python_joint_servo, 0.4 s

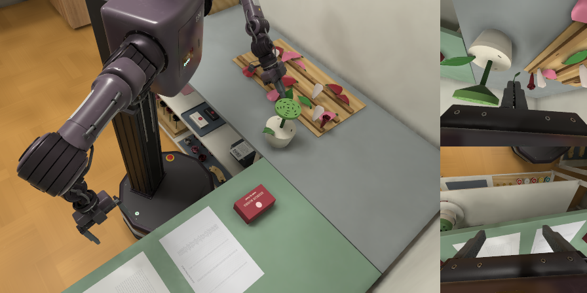R joints -39 102 -84 119 60 -10 104, 68 -450 830, 42 0 -91, 42 89 19, 110. L joints 63 92 -109 130 -2 -23 83, 418 271 912, 65 -24 -72, 26 96 -9, 2. Torso joints 785. Base. Camera 453 -720 1822, -15 57 -81, 93 36 8
right.servo_j([-0.689, 1.786, -1.462, 2.070, 1.040, -0.171, 1.820])
right.gripper.move(0.110)
left.servo_j([1.106, 1.608, -1.907, 2.262, -0.037, -0.410, 1.445])
left.gripper.move(0.002)
torso.move(0.785)
base.move(0.000, 0.000, 0.000)

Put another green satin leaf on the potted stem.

right.servo_j([-0.688, 1.787, -1.461, 2.071, 1.039, -0.171, 1.821])
left.servo_j([0.949, 1.526, -2.030, 2.274, 0.446, -0.467, 1.723])
left.gripper.move(0.000)
